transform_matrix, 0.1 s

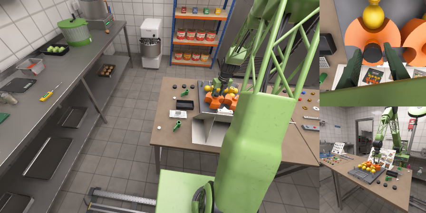R 721 -102 112, 0 0 -100, 28 -96 0, 47. Base. Camera 16 205 772, 64 9 -77, 13 -99 0
matrix: 0.961 0.278 -0.003 0.721 0.278 -0.961 0.000 -0.102 -0.003 -0.001 -1.000 0.112; gripper: 0.047
base: 0.000 0.000 0.000

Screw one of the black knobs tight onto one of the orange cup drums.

matrix: 0.808 0.590 -0.003 0.721 0.590 -0.808 -0.001 -0.102 -0.003 -0.001 -1.000 0.112
